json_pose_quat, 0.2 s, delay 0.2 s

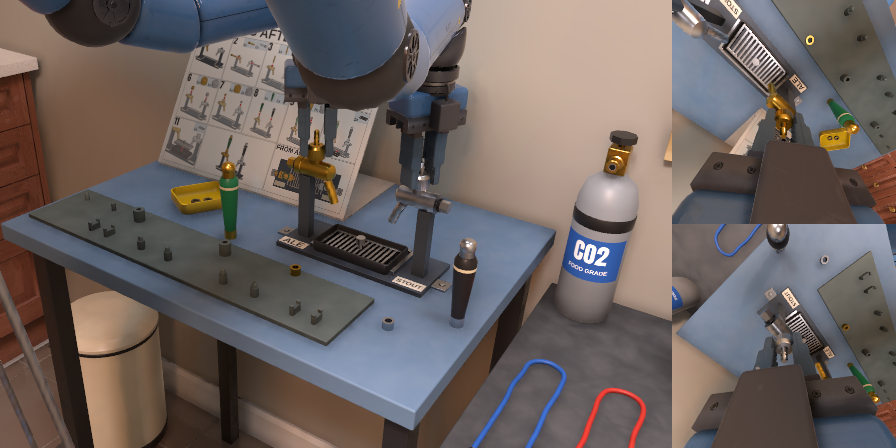R 642 -89 1000, 0 0 -100, -89 45 0, 25. L 642 80 1001, 0 0 -100, -60 80 0, 25. Base. Camera -143 -435 1360, 76 46 -46, 54 -84 4
{"right": {"position": [0.642, -0.089, 1.000], "rotation": [0.001, -0.524, 0.852, 0.000], "gripper": 0.025}, "left": {"position": [0.642, 0.080, 1.001], "rotation": [0.000, -0.316, 0.949, -0.001], "gripper": 0.025}, "base": [0.000, 0.000, 0.000]}

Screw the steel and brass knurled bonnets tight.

{"right": {"rotation": [0.000, -0.233, 0.972, -0.001], "gripper": 0.036}, "left": {"position": [0.641, 0.080, 1.001], "rotation": [0.000, -0.006, 1.000, -0.001], "gripper": 0.036}}
